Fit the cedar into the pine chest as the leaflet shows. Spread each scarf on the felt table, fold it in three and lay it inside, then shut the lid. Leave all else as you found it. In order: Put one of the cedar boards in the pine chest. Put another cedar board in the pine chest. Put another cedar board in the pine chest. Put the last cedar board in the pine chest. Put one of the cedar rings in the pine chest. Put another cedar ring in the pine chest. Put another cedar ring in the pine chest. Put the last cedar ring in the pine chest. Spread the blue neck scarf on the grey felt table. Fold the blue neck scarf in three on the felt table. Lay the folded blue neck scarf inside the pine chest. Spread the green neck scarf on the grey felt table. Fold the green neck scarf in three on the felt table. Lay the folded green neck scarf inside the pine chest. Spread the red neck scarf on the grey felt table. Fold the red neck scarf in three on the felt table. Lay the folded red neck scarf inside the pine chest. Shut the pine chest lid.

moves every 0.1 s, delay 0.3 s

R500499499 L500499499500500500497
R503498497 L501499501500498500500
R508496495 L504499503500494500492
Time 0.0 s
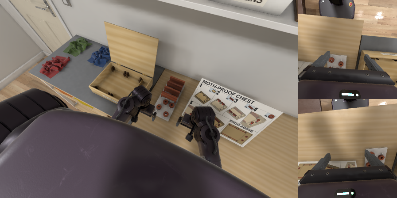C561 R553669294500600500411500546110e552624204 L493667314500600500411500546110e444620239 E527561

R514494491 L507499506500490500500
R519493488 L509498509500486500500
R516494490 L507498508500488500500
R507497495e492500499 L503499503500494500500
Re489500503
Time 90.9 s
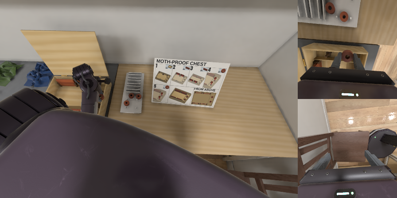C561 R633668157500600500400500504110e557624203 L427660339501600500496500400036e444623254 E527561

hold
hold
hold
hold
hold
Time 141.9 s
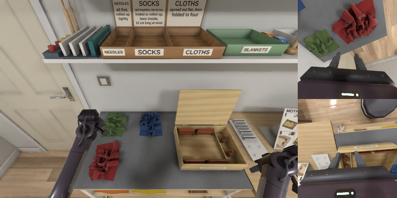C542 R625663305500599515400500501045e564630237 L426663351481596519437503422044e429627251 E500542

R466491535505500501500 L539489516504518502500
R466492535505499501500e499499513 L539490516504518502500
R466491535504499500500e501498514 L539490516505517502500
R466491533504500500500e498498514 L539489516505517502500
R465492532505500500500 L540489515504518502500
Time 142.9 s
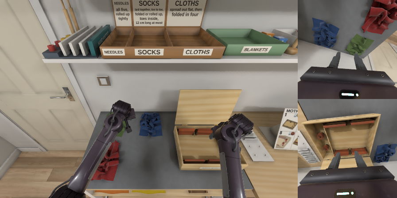C542 R590655342501596529400500501045e562629247 L468652368492590543403503475044e437624262 E500542

R457494522505499500500 L522494507502510501500
R455494520504499501500 L511497503501505500500
R455494520504500500500 L503498500
R454495519505500500500
R454495518505500500500
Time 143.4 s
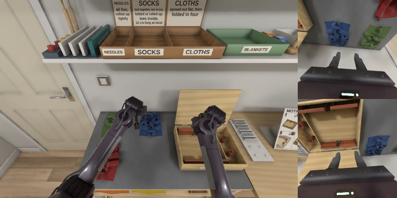C542 R564652357500593537400500500045e556627254 L484648375500587550400500500044e443621269 E500542

R454494518505500500500e478492516
R455494518505500500500
R455495519504500500500
R457495518504500500500e483491514
R464495514504500501500e490494510
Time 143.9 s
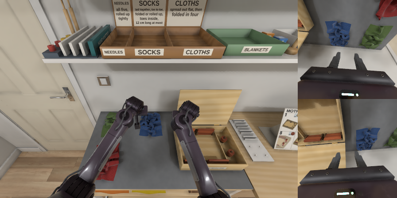C542 R540650368501589545400500501045e548624261 L485648375501587550400501500044e443621269 E500542

R475496509503500501500e494496507
R488498504
R497499500501499500500
hold
R501499498
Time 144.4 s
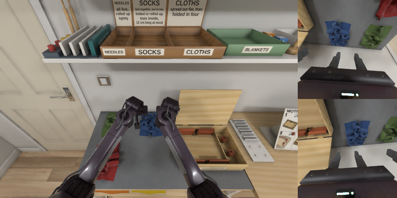C542 R523648375501587550400500501045e544621266 L485648375501587550400501500044e444621268 E500542

hold
hold
R501499498
R502500498
hold
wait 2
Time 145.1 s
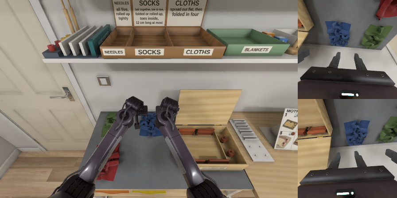C542 R523648375500587550400500500045e544621265 L485648375501587550400501500044e444621269 E500542

hold
Re507500502
Re512501502
hold
Re504499502
hold
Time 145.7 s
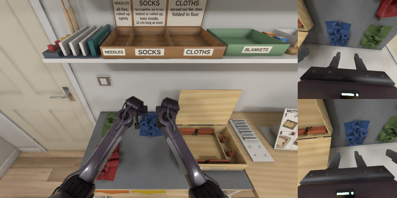C542 R524649375500587550400500500045e547622265 L485648375501587550400501500044e444621269 E500542

hold
hold
B503500500
B511500500
B519500500
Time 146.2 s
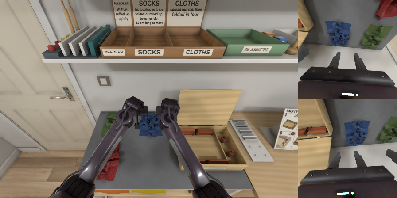C542 R524649375500587550400500500045e548622265 L485648375501587550400501500044e444621269 E500542

B520500500
B514500500
hold
R500495492
hold
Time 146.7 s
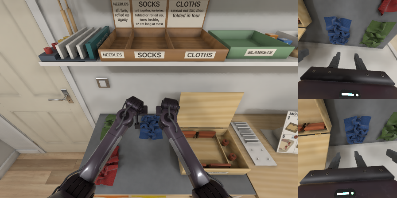C543 R524649375500587550400500500045e548622264 L485649375501587549400501500044e444621267 E500542

hold
hold
hold
hold
hold
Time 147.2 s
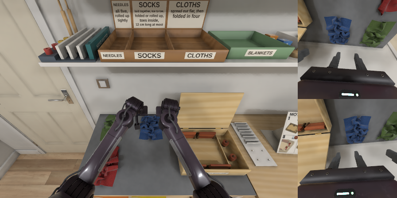C542 R524648375500586550400500500045e549623266 L485648375501586550400501500044e443621270 E500542

hold
hold
R500500498 L500500498
R500505500e497503503 L500505500e502503503
R500510501e498509503 L500510501e502510503
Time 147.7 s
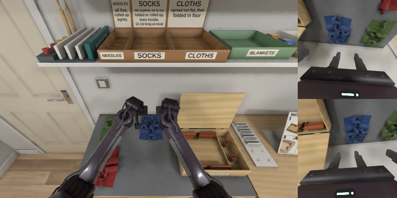C543 R524649374500587550400500500045e548622265 L485648375501587550400501500044e444621268 E500542

R500515500e498515503 L500515500e502516503
R500519499e498519502 L500519499e501519502
R500523498e497521500 L500523498e501520501
R500524498e497520500 L500524498e501520501
R500523498e497520500 L500523498e501519502
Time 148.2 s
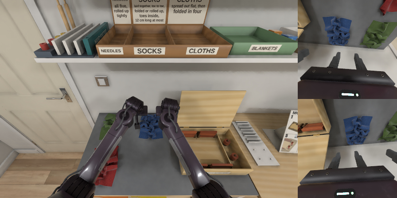C543 R524649375500587550400500500045e548621265 L485649375501587550400501500044e444620269 E500542

R500520499e497519501 L500521499e501519502
R500518499e498519502 L500518499e502519502
R500518499e498519502 L500518499e502519502
R500519499e498519502 L500520499e501519502
R500518499e498519502 L500519499e501519502
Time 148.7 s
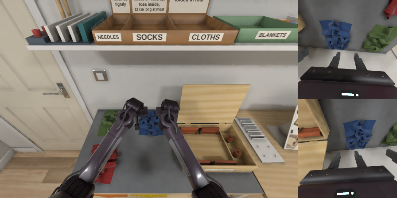C542 R524651375500587550400500500045e548621264 L485650375501587550400501500044e443620268 E500542

R500519499e498519502 L500519499e502519502
R500520499e498519502 L500519499e502519502
R500520498e498519501 L500520498e501519502
R500517498e499519502 L500518498e501519502
R500518499e499519502 L500518499e502519502
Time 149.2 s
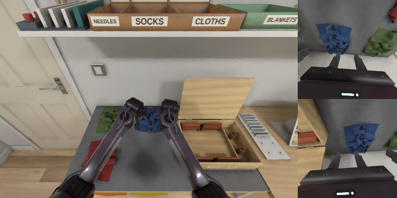C542 R524651375500587550400500500045e548621265 L485650375501587550400501500044e444620269 E500542

R501520499e498519502 L500519499e502519502
R501520499e498519502 L500519499e501519502
R500518499e498519502 L500519499e501519502
R500518499e498519502 L500519499e502519502
R500516499e499519503 L500517499e502519502
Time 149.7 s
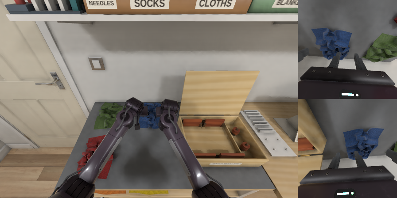C542 R524651375500587550400500500045e548621265 L485650375501587550400501500044e444620269 E500542

R500512499e500518504 L500512499e502518503
R500506499e500511504 L500506499e502511503
hold
hold
hold
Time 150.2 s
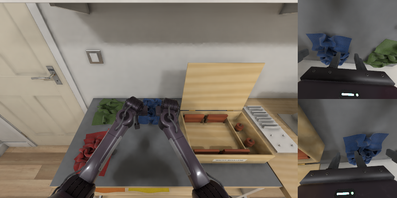C543 R523648375500587550400500500045e548621265 L485648375501587550400501500044e444620269 E500542

hold
L500500499
R500502499 L501502500
R498507501 L502506501
R496513502 L503512502
R495519504 L505520504
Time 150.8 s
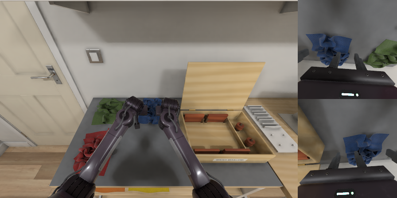C542 R524648375500587550400500500045e548622265 L485648375501587550400501500044e444621269 E500542

R494524505500500500497 L506524505500500500497
R494525505e493497502 L506525505
R495520504e498498503 L504521503
R498513501 L502514501501500501500
R500507499 L501508500
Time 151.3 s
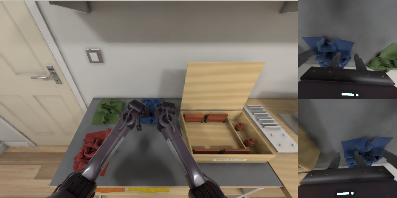C542 R521657377500587550400500500045e544622265 L487657377501587550400501500044e445620270 E500542

R500506499 L500505499
R500505499e502499502 L499505499
R500504499e505499503 L500504499
R501503499e504499503 L500502499
L500502499
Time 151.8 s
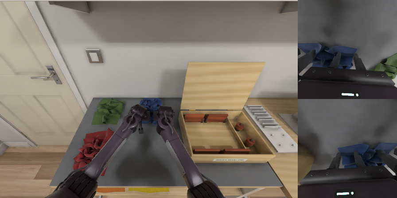C542 R520665378500587550400500500042e544622265 L488665379500587550400500500041e445620271 E500542

hold
hold
R500503499499500500493 L500502499499500500494
hold
hold
R501503499500500500504
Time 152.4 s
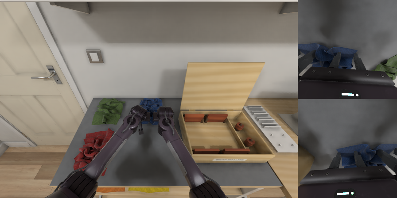C542 R520666379500586550400500500042e546622265 L488666379500586551400500500041e445620271 E500542

hold
hold
R500503499499500500494 L500502499500500500495
hold
hold
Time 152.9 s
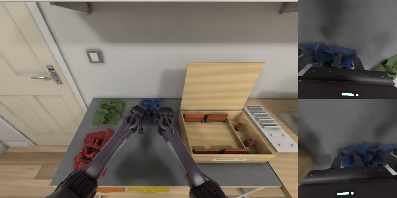C542 R520666379500586550400500500036e546622266 L488666379500587550400500500036e445619272 E500542

hold
hold
hold
R500503498500500500495 L500502499499500500494
hold
hold
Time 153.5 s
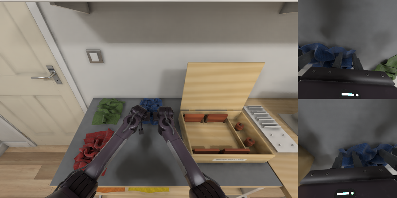C542 R520666379500587550400500500030e545622266 L488666379500586550400500500031e445620272 E500542

hold
hold
hold
R500503498499500500494 L500502499500500499495
hold
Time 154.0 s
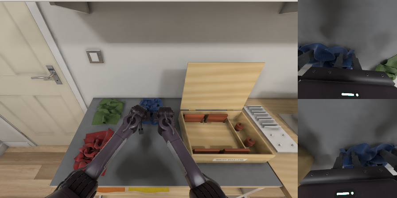C542 R520666379500586551400500500026e546622265 L488666379500587550400500500025e445619272 E500542

hold
hold
R501503499499500500495 L500502499500501500494
hold
hold
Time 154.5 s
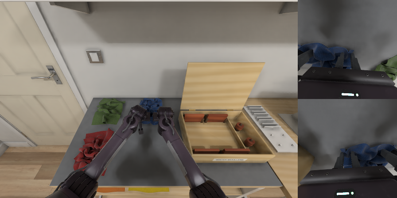C542 R520666379500586550400500500020e546622266 L488666379500586550400500500020e446620271 E500542

R500503498500500500495 L500502499499500500495
hold
hold
R500503498499500500497 L500502498500500500497
R500503498499500500497
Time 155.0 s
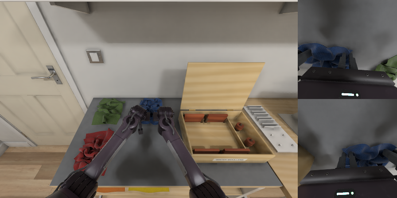C542 R520666379500586551400500500011e546622266 L488666379501586550400500501009e445620271 E500542

L500502499500500501504
R501503499499500500495 L500502499499500501495
L500502498499500500500
hold
hold
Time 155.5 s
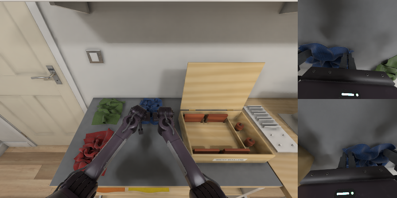C542 R520666379500586551400500500006e546622266 L488666379500586551400500501003e445620272 E500542

hold
R501503498
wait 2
R501498499 L499497499500500500500
R501493499500500500500 L499491500
R500484501501500500500 L499483501501500500500
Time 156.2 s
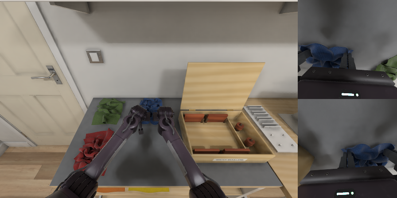C542 R520665379500586550400500500003e545622265 L488666379500586550400500500002e445620271 E500542

R500478501502500500500 L500477501502500500500
R500475502502500500500 L499476501502500500500
R500475503503500500500 L499475503503500500500
R500469506505501500500 L499470506505500500500
R501463508508501500500 L500463509507500500500
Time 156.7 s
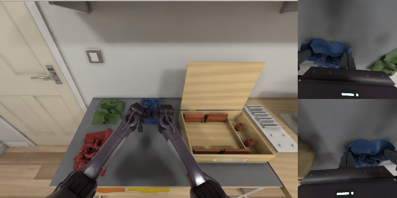C543 R520660379500586551400500500002e546622265 L488659379500586551400500500002e445619271 E500542

R501459510509500500500 L500460510509500500500
R501460510509500500500 L499459510510500500500
R500459510509500500500 L499460510509500500500
R500459511509500500500 L500459511509500500500
R501460511510500500500 L500459511510500500500
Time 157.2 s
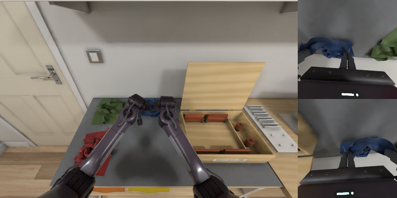C542 R520642383500580560400500501003e549621268 L487642383500580560400500501002e442618274 E500542

R502459510510500500500 L499459510510500500500
R501459510509500500500 L499459510509500500500
R500459510509500500500 L500459510509500500500
R500459510510500500500 L500460510509500500500
R501460509509500500500 L499460509509500500500
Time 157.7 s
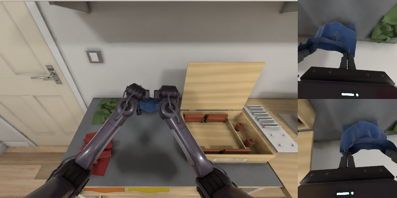C543 R521620389500568573400500501003e552618273 L487620390500568573400500501002e439614279 E500542

R501467507508500500500 L500467507508500500500
R501476505506500500500 L500476505506500500500
R500488502 L500488502
R500495500 L500495500
hold
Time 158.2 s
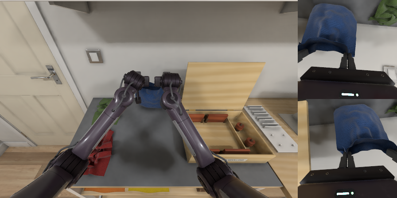C543 R521599395500555583400499500002e553613279 L487599395500555583400500501002e437608285 E500542

hold
hold
hold
hold
hold
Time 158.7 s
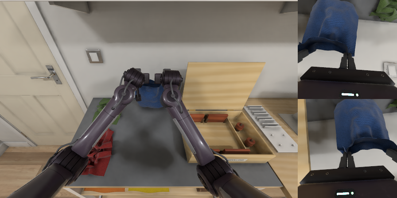C543 R521596396500553585400500500002e553613280 L487596396500553585400500501002e436607286 E500542

hold
R500493499501500500500 L499493500501500500500
R501486501 L499485501502500500500
R501477502502500500500 L499477502502500500500
R501472503503500500500 L500472503503500500500
R501469504504500500500 L500469504503500500500
R502469504503500500500 L499469504503500500500
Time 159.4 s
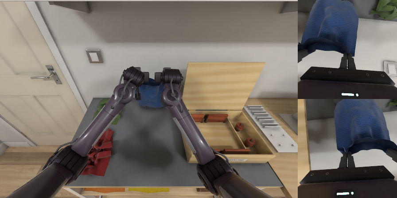C543 R521593396500552585400500500002e553612281 L487593397500552585400500501002e436606286 E500542

R502469504503500500500 L499469504503500500500
R501469504503500500500 L499469503504500500500
R501469503503500500500 L499469503504500499500
R501469503504500500500 L498469504503500499500
R501469504504500500500 L499469504503500500500
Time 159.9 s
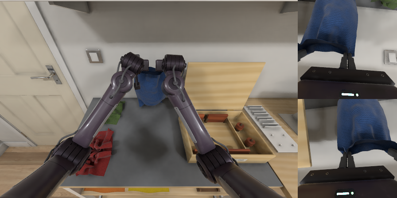C543 R522578399500548588400499500002e553605288 L486578399500548588400500501002e439601291 E500542

R501470504503500500500 L499470503503500500500
R501475502502500500500 L499475502503500500500
R501482501502500500500 L499482501
R501490500 L500491500
L500496499501500500500
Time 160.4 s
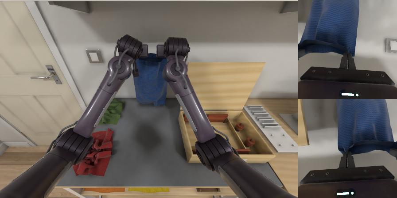C543 R522561402500542591400499500002e552598293 L485561402501542591400500501002e442594296 E500542

hold
hold
R500499498
hold
hold
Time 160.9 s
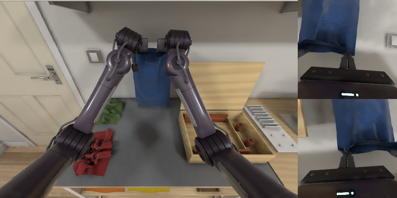C543 R522557403500541591400499500002e551595295 L485556403501541591400500501002e442592297 E500542

hold
R500495500502500500500 L500495500501500500500
R500490501504500500500 L500491502503500500500
R500485503506500500500 L500485503506500500500
R501482504508500500500 L499481504508500500500
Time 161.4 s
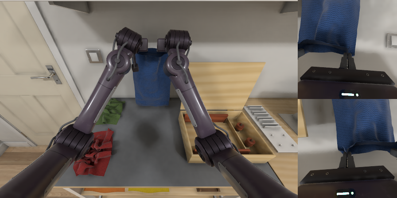C543 R522557403500541591400499500002e551595295 L485556403501540591400500501002e442592297 E500542

R501480505508500500500 L499480504508500500500e492491504
R501480505508500500500 L499481505508500500500
R500480504508500500500 L500480505509500500500
R500481504508500500500 L500480504508500500500
R501484503507500500500 L500484503507500500500
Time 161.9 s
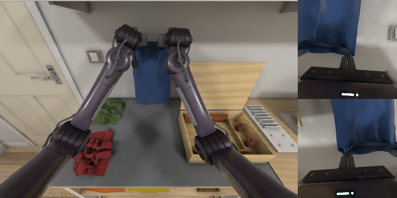C543 R523549405500531595400499500002e551594295 L485549405500531595400500500002e439588298 E500542

R501488501505500500500 L500488502505500500500
R500493500503500500500 L500494500
R500497499
hold
hold
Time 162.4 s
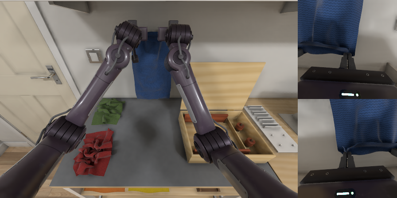C543 R523541408500518598400500500002e550593296 L485540408500518598400500500002e437585300 E500542

hold
hold
hold
hold
hold
